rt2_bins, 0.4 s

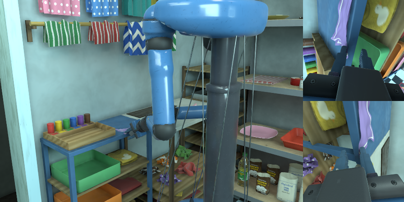R 431 -91 722, 82 1 -57, 57 0 82, 29. L 434 88 725, 83 0 -56, -56 -1 -83, 31. Base. Camera -752 1151 1323, 66 -71 -24, -73 -68 -1

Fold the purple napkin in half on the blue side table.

0 132 128 135 127 129 128 220 132 128 135 129 129 128 219 128 128 128
